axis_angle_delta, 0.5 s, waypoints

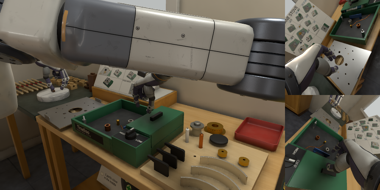R 472 -235 904, 4 7 -100, 40 92 8, 26, tips 15 19 124, 15 77 125, 6 43 74, -10 40 66, -21 39 60. L 485 185 932, 0 0 -100, -63 78 0, 24, tips 15 -27 124, 24 -66 125, 7 -67 125, -10 -40 66, -21 -39 59. Base. Camera -119 -509 1186, 85 40 -34, 41 -91 -3

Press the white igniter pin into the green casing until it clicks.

right position: 0.0 -9.1 0.0; rotation: -0.17 0.11 -0.98 13.6; gripper: 1.4; thumb: 0.0 0.7 0.0; index: 0.0 -1.1 0.0; middle: 0.0 0.0 0.0; ring: -0.1 0.0 0.0; little: 0.0 -0.1 -0.1
left position: 0.0 0.0 0.0; gripper: 2.4; thumb: 0.0 0.0 0.0; index: 0.0 0.0 0.1; middle: 0.0 0.0 0.0; ring: 0.0 0.0 0.0; little: 0.0 0.0 0.0
base: 0.0 0.0 0.0
